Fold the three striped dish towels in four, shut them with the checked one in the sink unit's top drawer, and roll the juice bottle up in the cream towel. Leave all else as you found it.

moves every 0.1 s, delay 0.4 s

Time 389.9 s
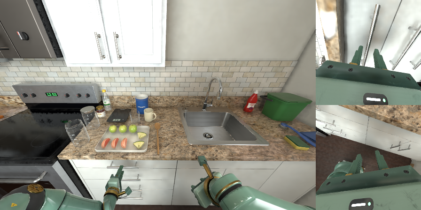C528 R539628309493586550588481544040e610594259 L442666351501521598500598479032e404594281 E500528

L500501505
hold
hold
L500499500500500500492
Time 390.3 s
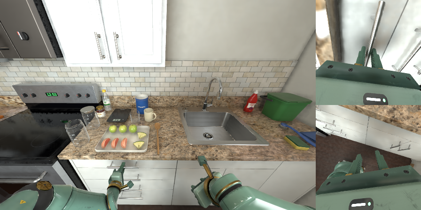C528 R539628309493586550588481544040e610594259 L442667357501521598500598479017e408595284 E500528

L500499500
hold
L500500500500500500494
L500501500500500500494
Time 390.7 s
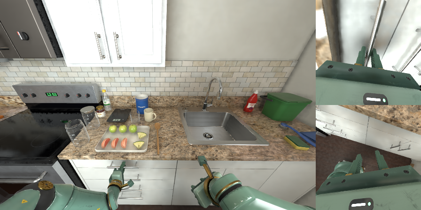C528 R539628309493586550588481544040e610594259 L442667359501521598500598479011e409595284 E500528

L500501500500500500494
hold
hold
hold
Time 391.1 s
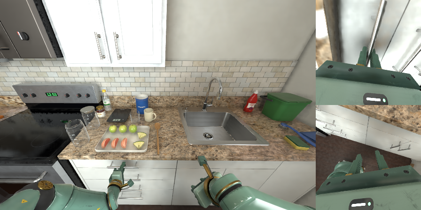C528 R539628309493586550588481544040e610594259 L442667359501521598500598479012e409595284 E500528

hold
L500501496
L500501493
L500501488
L500500484
L500501479
L501501475
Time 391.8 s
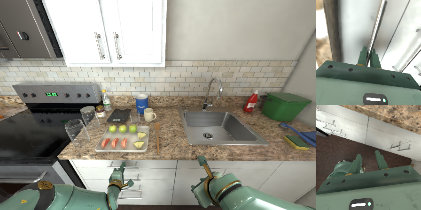C528 R539628308493586550588481544040e610594258 L442667358501521598500598479012e409595284 E500528

L501501473
L500501474e492502493
L500501474e492502493
L500501474e492503491
